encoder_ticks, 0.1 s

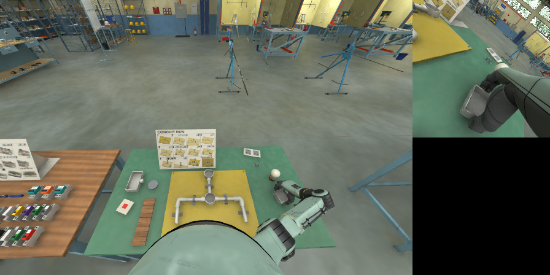R joints 63 35 50 36 -79 -83, 469 -482 15, -1 0 -100, 97 26 -1, 71, tips 20 11 149, 31 101 150, 8 101 150, -13 49 77. Torso joints 780. Base. Head 0 45. Camera 111 0 891, 71 0 -71, 0 -100 0
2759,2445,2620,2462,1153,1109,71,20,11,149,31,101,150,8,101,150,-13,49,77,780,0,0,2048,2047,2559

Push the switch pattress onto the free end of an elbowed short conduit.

2759,2445,2621,2462,1153,1109,56,20,26,148,31,92,150,8,94,149,-13,49,74,780,0,0,2048,2047,2559
